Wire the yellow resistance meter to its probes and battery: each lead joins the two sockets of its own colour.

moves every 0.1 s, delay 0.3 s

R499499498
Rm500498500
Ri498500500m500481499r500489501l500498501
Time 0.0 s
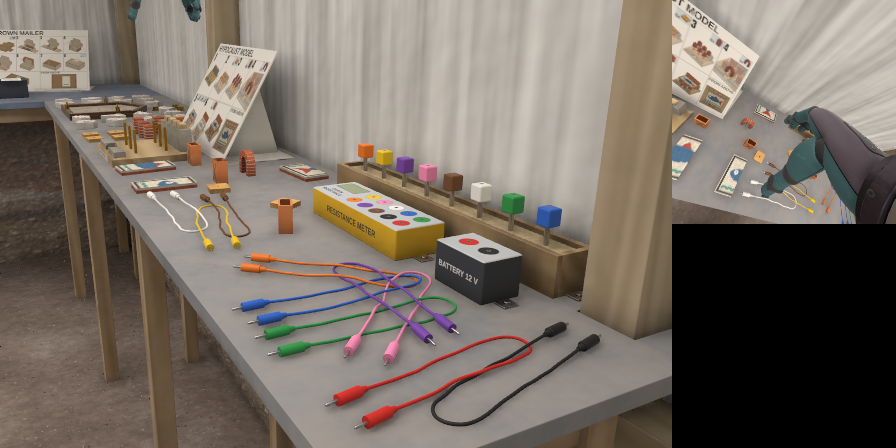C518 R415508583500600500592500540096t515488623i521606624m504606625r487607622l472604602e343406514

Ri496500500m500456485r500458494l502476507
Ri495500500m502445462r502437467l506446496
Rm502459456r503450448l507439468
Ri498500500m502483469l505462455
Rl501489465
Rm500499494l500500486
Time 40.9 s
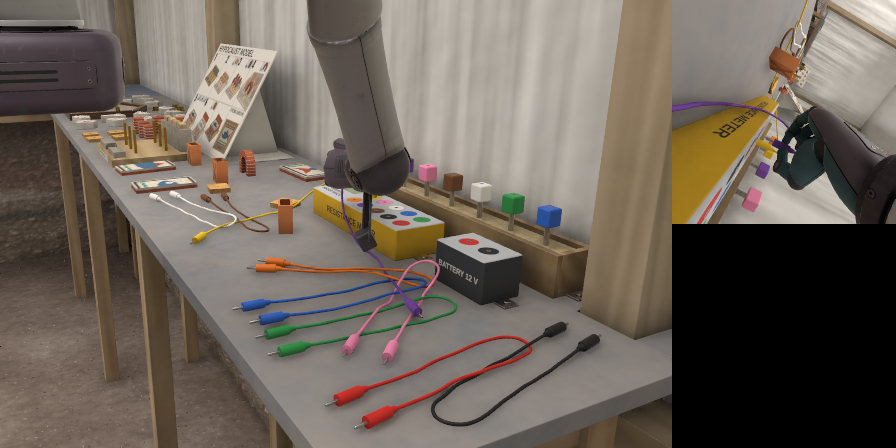C518 R514571509546525585412505547000t518535606i519556608m506545563r489543556l478542551e496485401

hold
hold
R499502500500500504500
R499504500500500507500
R500506500500500507500
R500506500
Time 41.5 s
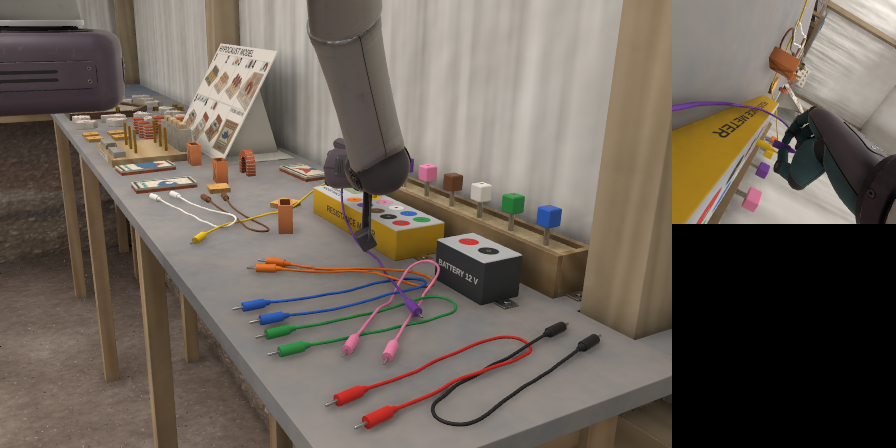C518 R514571509546526585412504547000t518535606i519556608m506545563r489543556l478542551e496485401

R499507500
R499509500
R499508500
hold
Rt501510495
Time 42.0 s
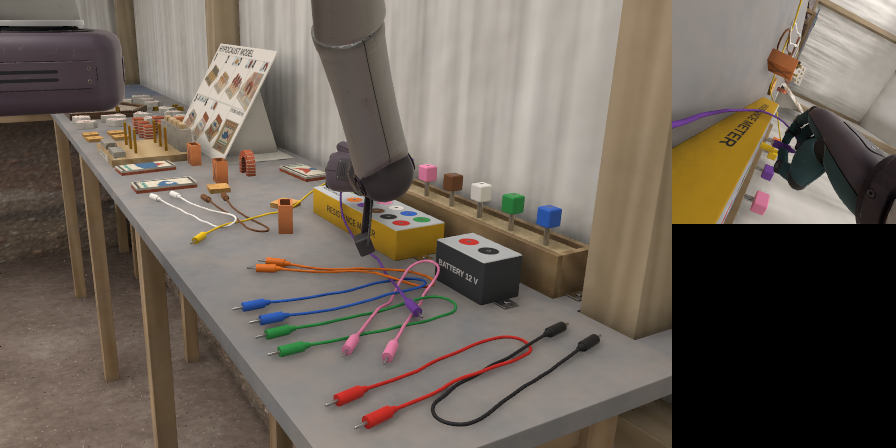C518 R514574509545529585412498547000t518535606i519556608m506545563r489543556l478542551e497487403

Rt502512493i502487492
R499501499t503515492i503486490
Rt503516491i503484489
Rt503518489i502482487
Rt504520487i504481485
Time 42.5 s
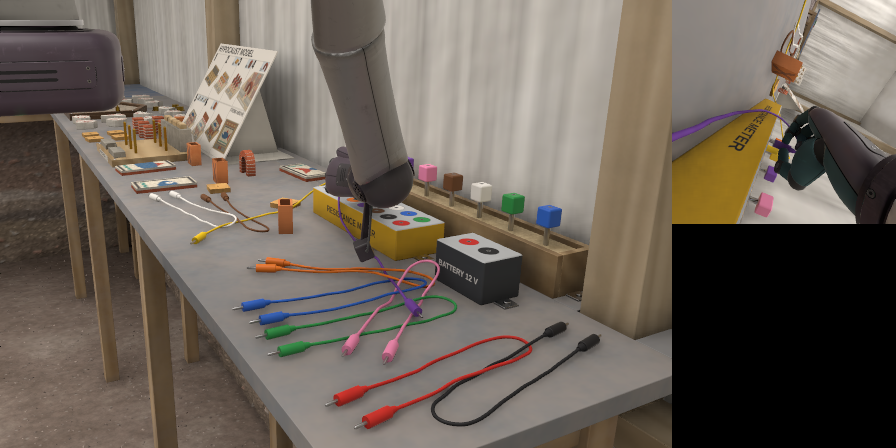C518 R514575510544529585412498547000t518536606i521556608m506545563r489543556l478542551e497488404

Ri505481486
hold
hold
hold
R499505499
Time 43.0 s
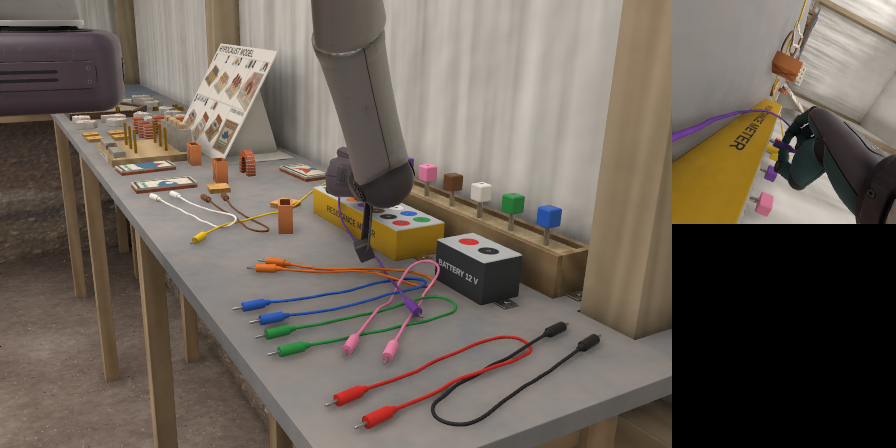C518 R514576509545529585412498547000t518536606i519556608m506545563r489543556l478542551e497488404

R500509498t504522486i505479484
R500512497
R501513497
R501514497i505478483
R502514497t504522485i505478484
R502511498
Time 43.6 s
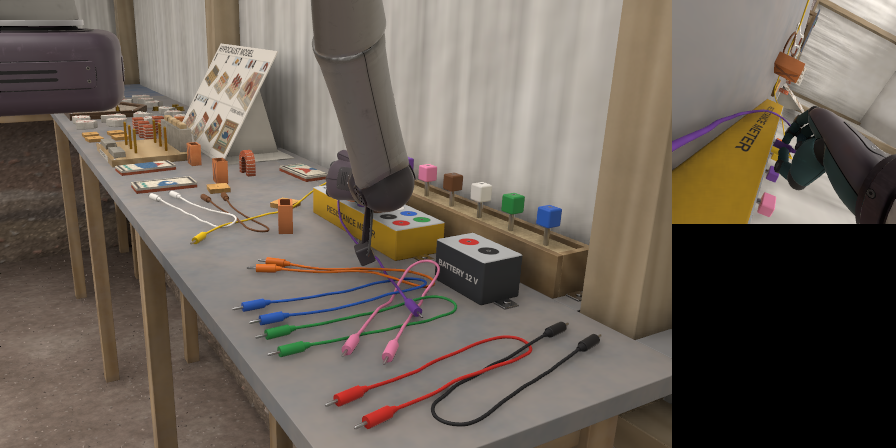C518 R514577509544528585412498547000t517536606i519556608m506545563r489543556l478542551e497489404

R501510498
R500504499
R498499500
R497498501
hold
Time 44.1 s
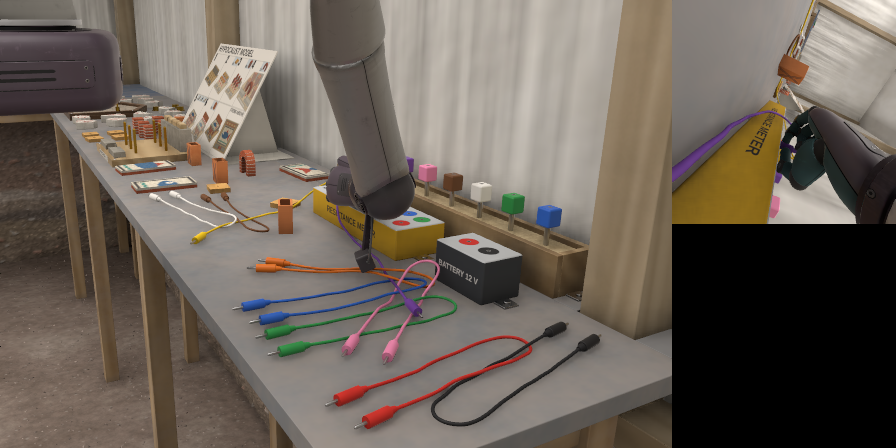C518 R514579509544528585412498547000t514537605i518557609m506545563r489543556l478542551e497491405

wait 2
R498500500t504517489i504483488
R497499498t501506497i501493497e498501495
R493493490498500501500t500499500i500501500
R489484481496499502500t500497500i500503500
R486469474489496506500t500495501i500505499
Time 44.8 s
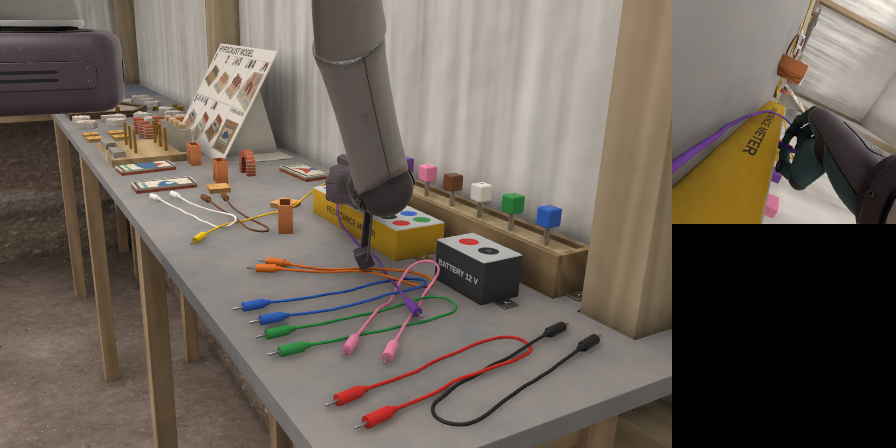C518 R514578509545529585412498547000t516537606i518556608m506545563r489543556l478542551e497490404

R487459471482492510500t500494501i499508500m500499505r500498503l501498503
R491460473477485513500t501496500i499506500m500498507r500499503l501497504e498412539
R494468475475479515500m500498508r500498506l500499503e499426558
R497477476475474516500m500500506r500499504l501498503e500444574
R499482477475471516500i500500499m500501504r500500502l501498503e500462586
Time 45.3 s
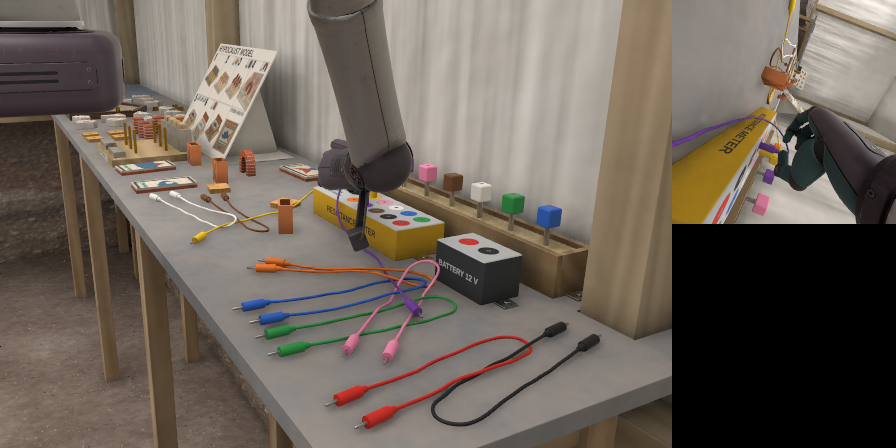C518 R509568499535547581409497540009t516530607i518564608m506544567r490542558l478540553e495467406

R500485478475469514500m500501503r500500502l501499503e499478592
R501486478475468512500r500500502e496491593
R501488478474467510500e493502591
R501489477473466508500r500500502l500500502e489511588
R500490475472465506500e483515585
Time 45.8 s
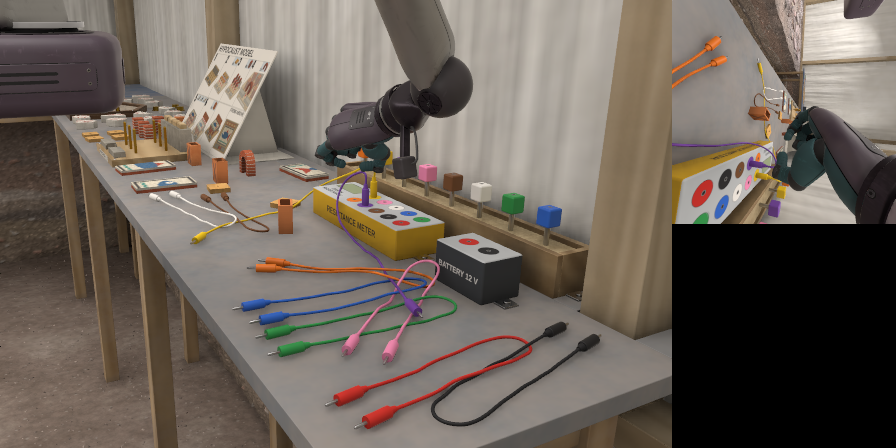C518 R507562490496573568401487509010t517530606i518565608m506544574r490541563l479538557e495451439

R500490472471466503500e477518582
R499491466469467499500r500499501e470517580
R499492458468469496500l501501500e464518576
R500493446467476491500e460520572
R501495435468484487500e459528566
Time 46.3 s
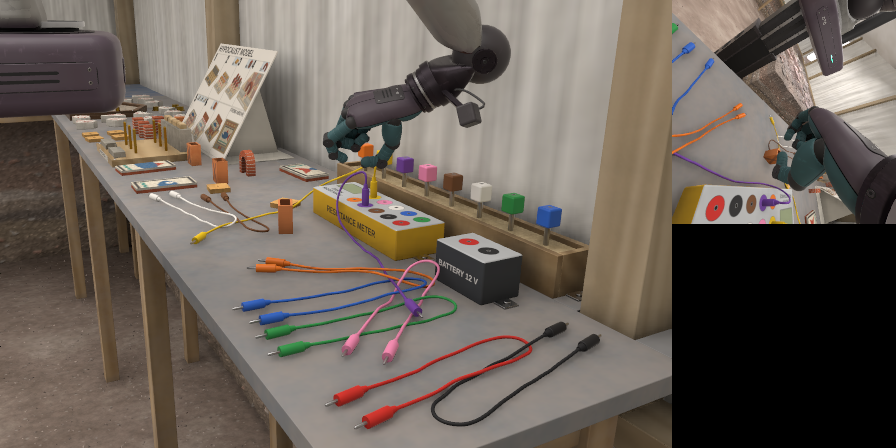C518 R507559477466590526408474471010t517530606i518565608m506544574r490541565l478538560e487455472

R501497426469493484500e463538557
R502500423472502483500e473551544
R503506426476512483500e492548521
R503513432482521483500e512540498
R503520442488528484500e527525478
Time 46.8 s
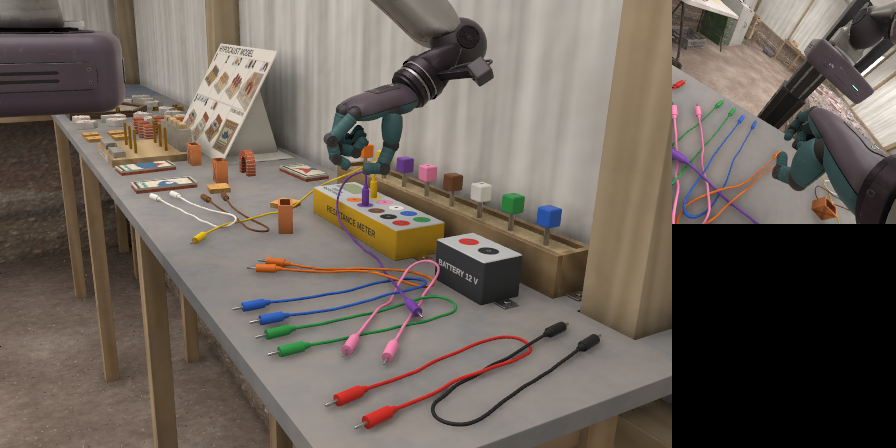C518 R507558448481594473412471463010t517530606i518565608m506544574r490540566l479539559e473467498

R502525451494533485500e533519468
R501531459497535486500e536518461
R501537464497535487500e534521459
R501548467494529490500e530530462
R500557471490522494500
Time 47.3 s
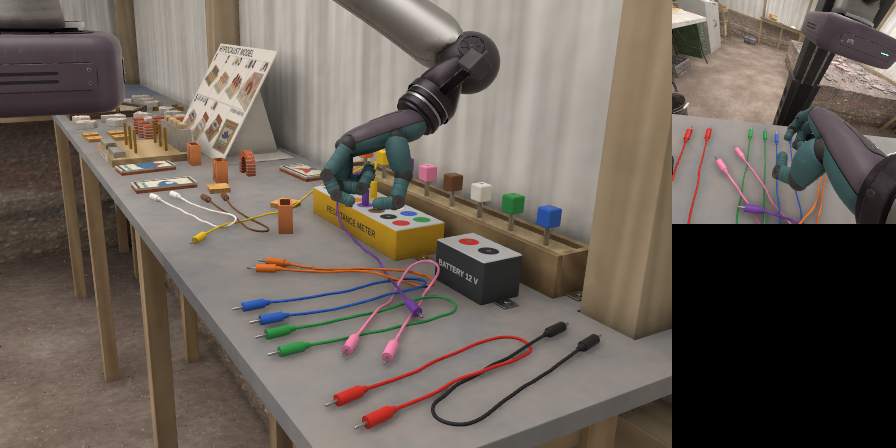C518 R509566425488592462401489504010t517530606i518565608m506544574r490540566l479539559e482479491

R499555477489513498500
R499546484490506500500
R498529491
R499515496
R499505499499499500500
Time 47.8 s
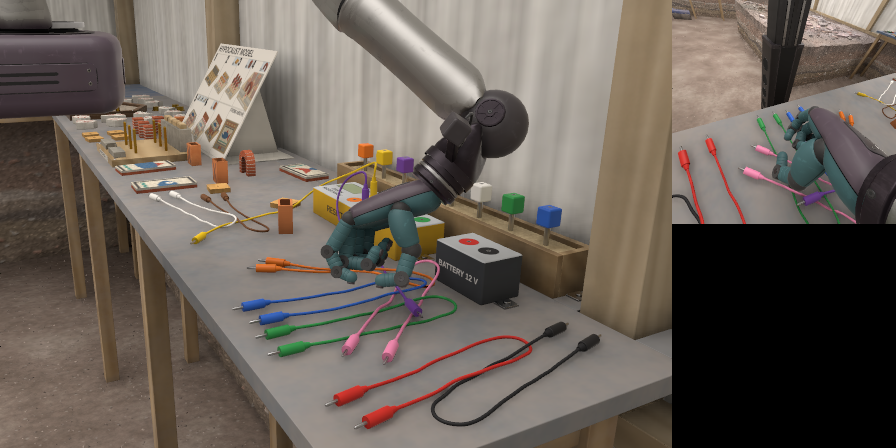C518 R510584414484588456406499533010t517530606i518565608m506544574r490540566l479539559e491494478

hold
hold
R499499499
R498497499501500500500t499489501i498512500
R498495499t498483509i498521512
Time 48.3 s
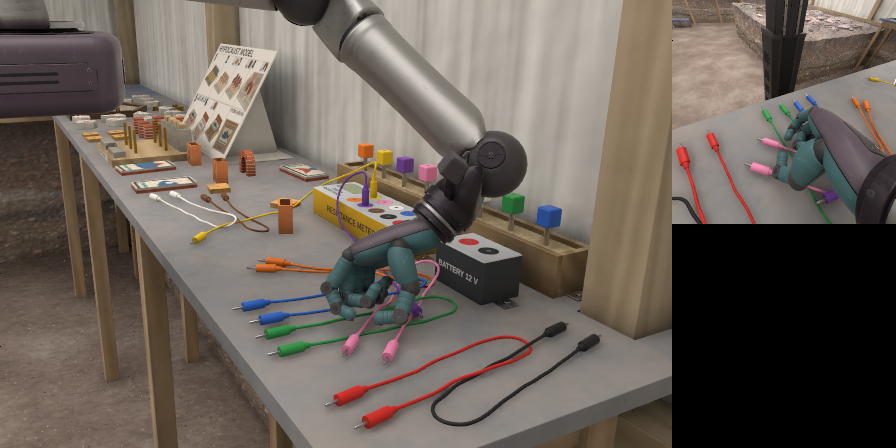C518 R510590412483586453406500533010t517530606i518565608m506544574r490540566l479539559e490498477

R497492499503500500500t499478516i498527518
R496491499504500500500t500480515
R494490498506500500500t502486509
R492491498507500501500t500493503
R492490497509500501500
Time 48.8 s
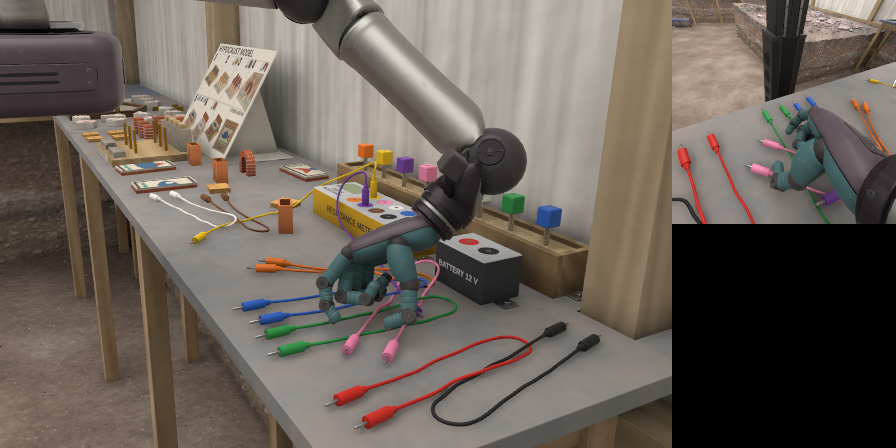C518 R509589412483587454406499533043t516510619i515592624m506544574r490540566l479539559e491496477

R491490497510501501500t498499500
R490491497510501501500
R489493497511501501500
R489495497511501501500
R489497497511501502500
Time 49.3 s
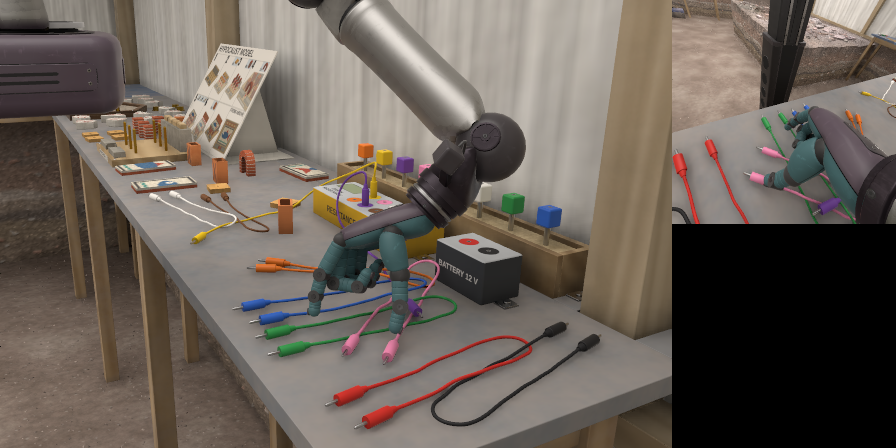C518 R506584412482592466406494533055t515499625i515595626m506544574r490540566l479539559e492490475

R490498497510501502500
R491499497510501501500
R491499497509501501500
R492499497508501501500
R494499498506501501500
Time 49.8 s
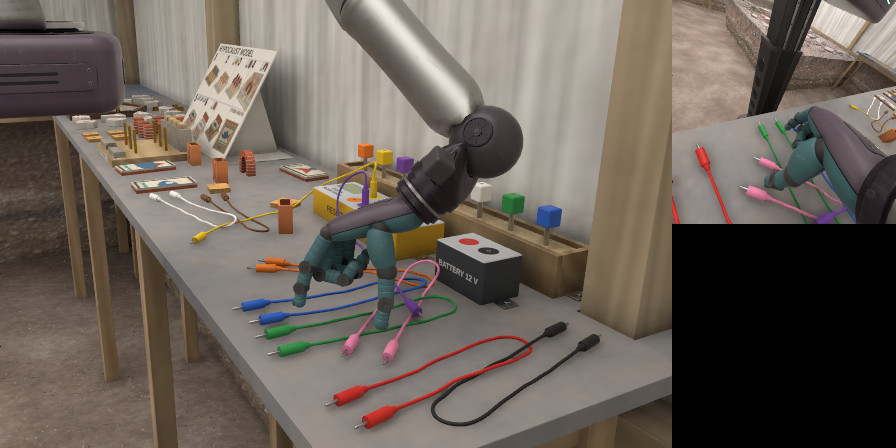C518 R502583411480596479406487533055t515499625i515595626m506544574r490540566l479539559e495487470

R495499499504501500500
R497502499503500500500
R498507499
R499511499
R499512500
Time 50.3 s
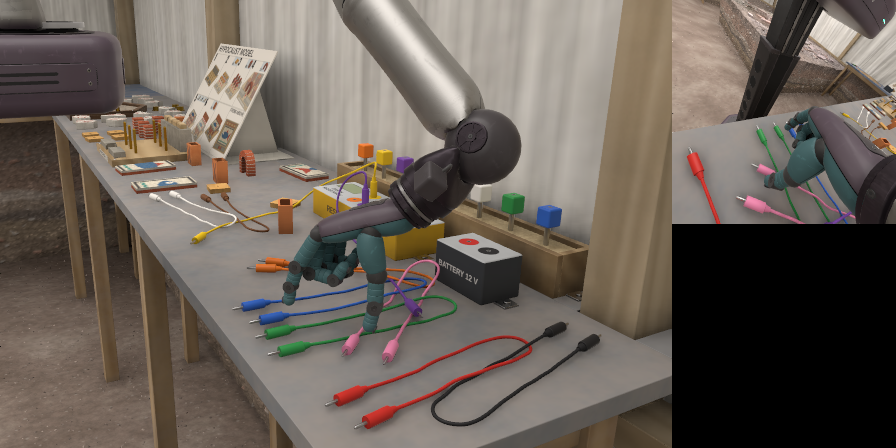C518 R500583411479597488407483533055t515499625i515595626m506544574r490540566l479539559e496486467

R499511500
R499509500
R499507499
R499504499
R496502501
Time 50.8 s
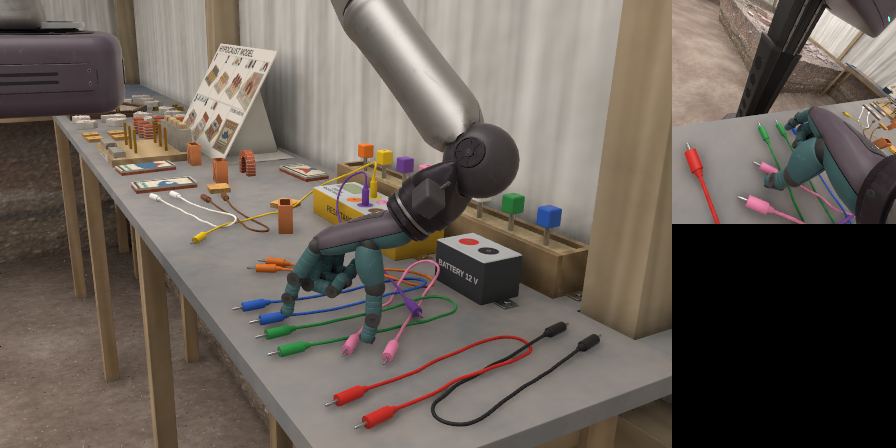C518 R499588411478597489407483532055t515499625i515595626m506544574r490540566l479539559e497489466

R491500503
R487500505t501501500
R484500505
R487499504
R492496502
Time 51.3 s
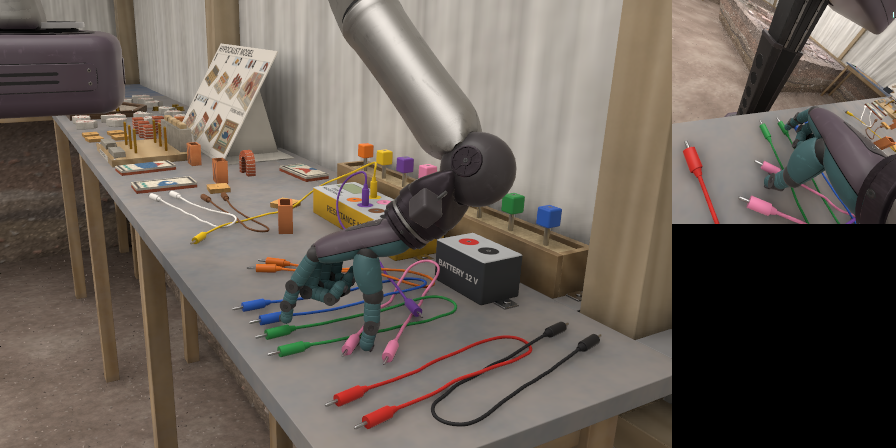C518 R498589411479597489407483532056t515498625i515595626m506544574r490540566l479539559e496489467

R498491500
R502484499
R503483498
R502487499
hold
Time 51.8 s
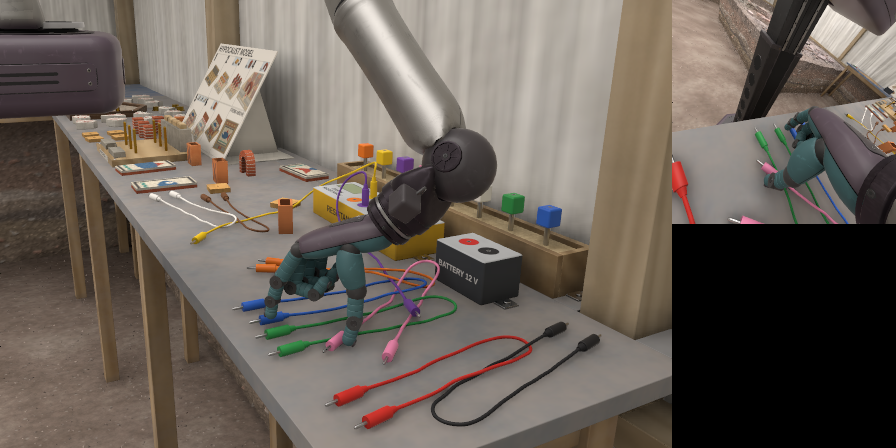C518 R495587412479597489407483532055t515499625i515595626m506544574r490540566l479539559e496487469

hold
hold
hold
R500500500499500500500t500506498i500492495
R501500500498501500500t500510492i500489490
R502500500497501500500t500512486i501487483
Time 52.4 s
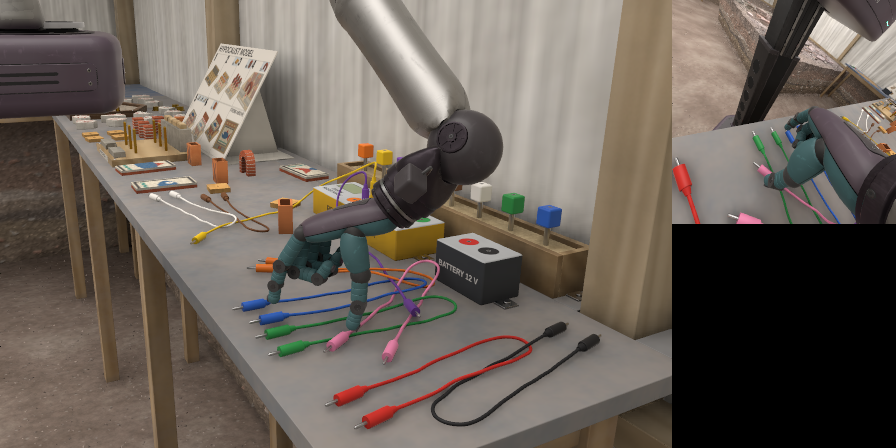C518 R495584412478597489407483532055t515499625i515595626m506544574r490540566l479539559e495485469

R503500501495502499500t500510485i501490487
R505501501494502499500t501511489i501490492
R506501502492502499500t501512495i501490498
R508502502491503499500t501509498i501489500
R509503502490503499500t501509499i501495500
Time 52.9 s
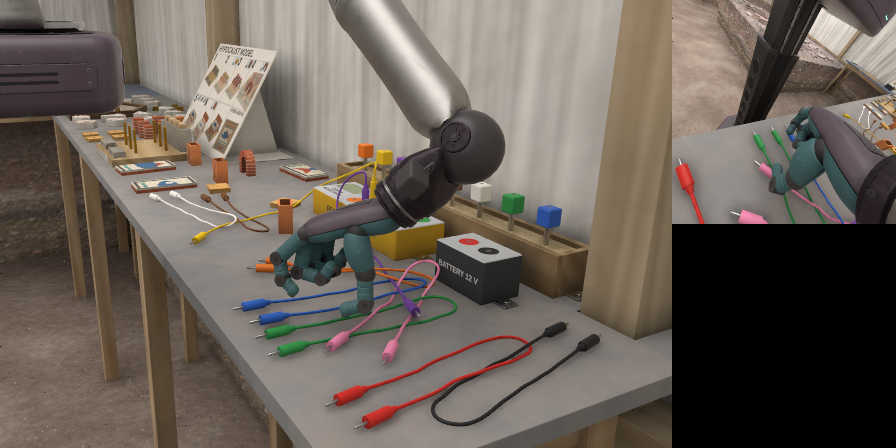C518 R497584412479596484408486535026t516518608i516574608m506544574r490540566l479539559e495485470

R509505502489503499500t500504500i500499500
R509506502489503500500t500501498i501495497m500500499r500500499l500500499
R509507502489504500500t500499500i500498500m500499500r501500500l500499500
R509507502490504500500t500501500r500500501
R508508502490504500500t500502500i500497500r500501500l501500500
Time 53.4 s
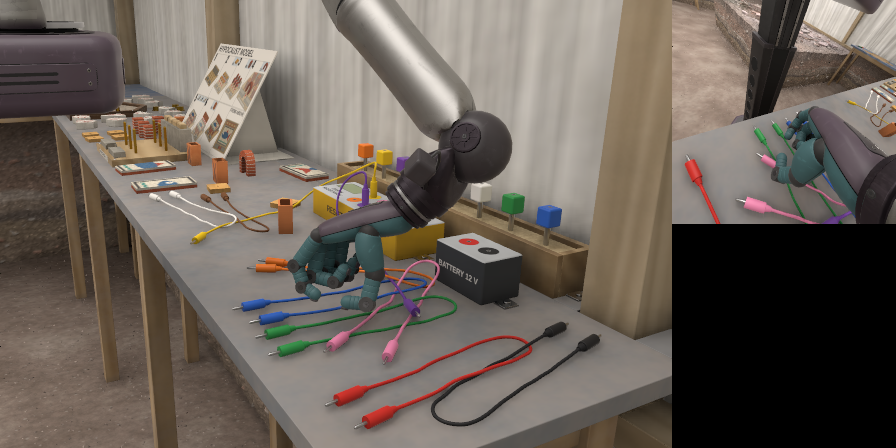C518 R501586413478593471409492541012t517527606i518564607m506544574r490540566l479539559e493489473

R508508502491504500500t501511496i502489495m500500497r500500498l500501498
R507507502492503500500t501503499i501497499m500501500r500500499l500501500
R506506501493503500500t500499501i499504502r500500501l500500501
R504505501494502500500
R503504500
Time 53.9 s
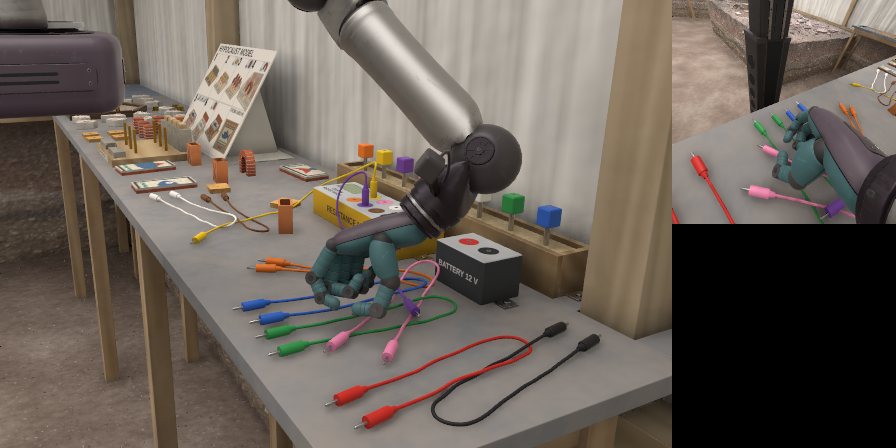C518 R504589413476588460412498547003t518533604i519559605m507543573r490540565l479539559e492494474

R501502500
hold
hold
R497503493500504499500
R496507486500507499500
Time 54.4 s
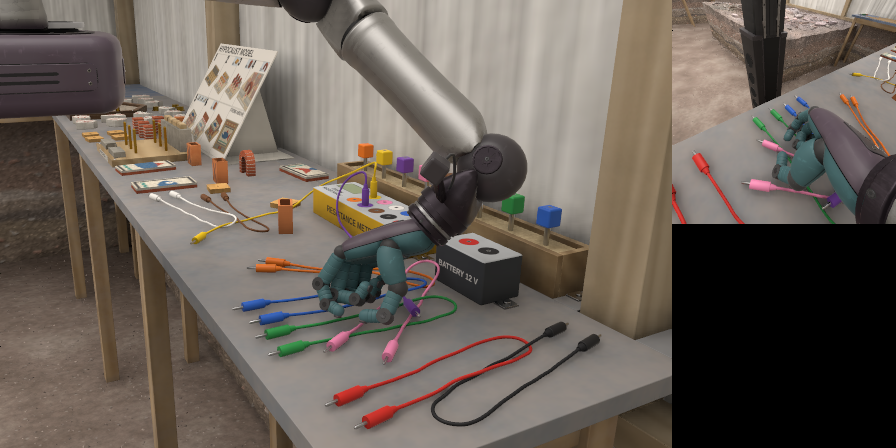C518 R506590413476587456412500548009t517530606i518564608m507544574r490540566l479539560e492497474

R495512484500508499500
R496514486500506500500
hold
R498506496500502500500
hold
hold
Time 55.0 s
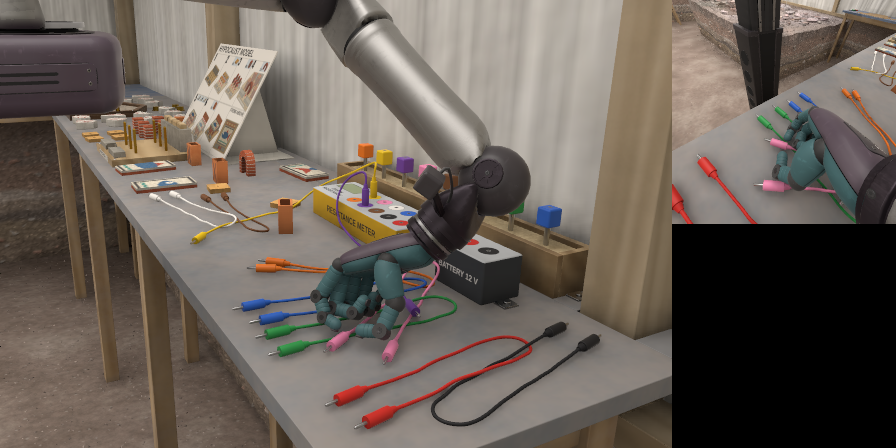C518 R504594409472587458417500555009t517530606i518564608m507544574r490540566l479539560e494500468

hold
hold
hold
Rt501505500i501495500
hold
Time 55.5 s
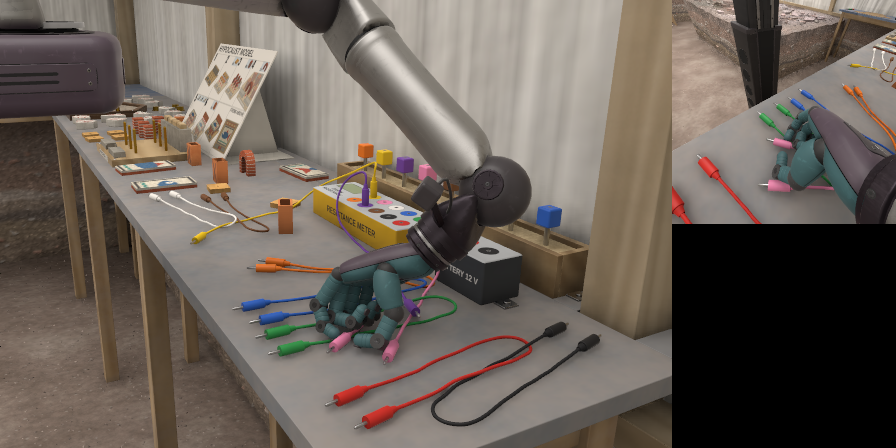C518 R504595409472587458417500556009t517530606i518564608m507544574r490540566l479539560e495500468

Rt500504500i500495500
Ri501495500
Rt500501500i501495500
Rt500497500i501494500
Rt500502499i500496498r500500499
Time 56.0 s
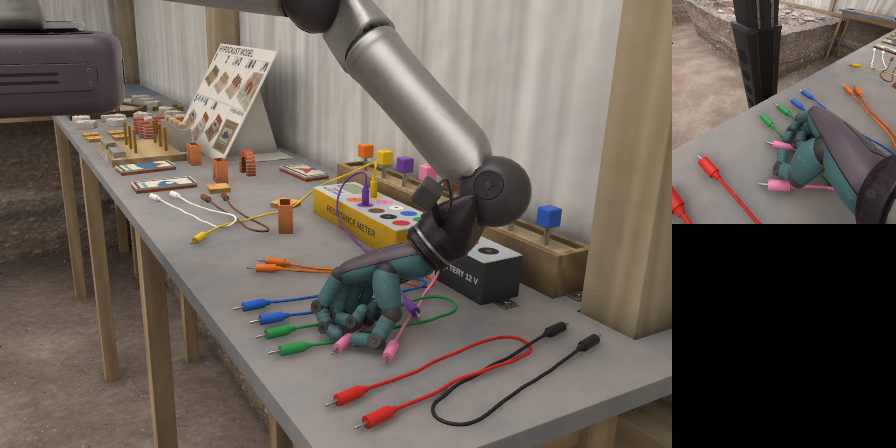C518 R504595409472587458417500556002t518535606i518559608m507544574r490540566l479539560e495500468

Rt500505498i500495497m500500498r500500498l500500498
R500495500t501507497i501495496m500500497r500500497
R500488500t500507496i501494496m500500497r500500497l500500497
R499480500503500498500t500508496i501493496m500500497r500500497
R499475499506500496500i501492496m500500497r500500497l501501498
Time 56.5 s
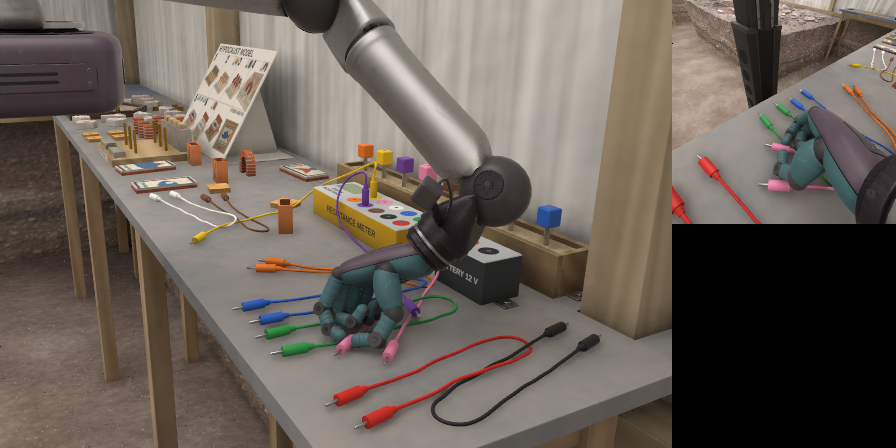C518 R504594409472587458417500556001t518534607i519556608m507544572r490540564l479539558e495500468

R498476499507500495500t501509496i502491495m500500497r500500497l501501498
Rt501510495m500500497r500500497l501501498
hold
Rt501511495i502490494m500500497r500501498l500500498
hold
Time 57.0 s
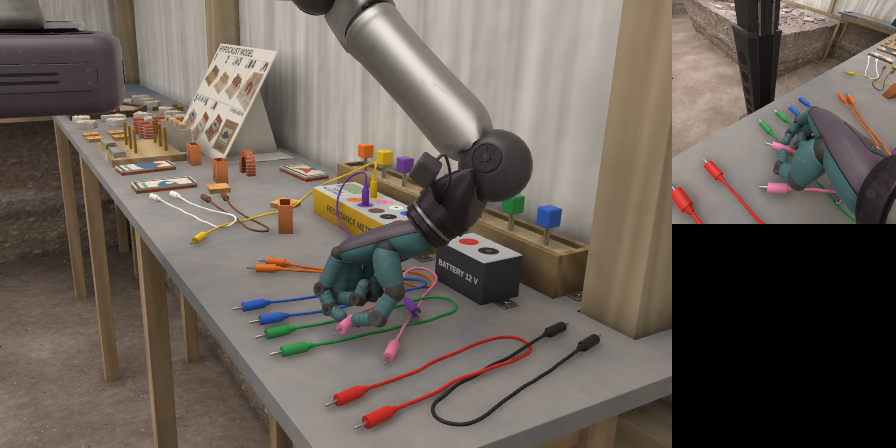C518 R504587409476590464417500556001t518534607i519555609m507544568r490540560l479540555e495492469

Rm500500497r500501498l500500498
hold
hold
Rt502511494i498490493m500501499r499501499l500501499
hold
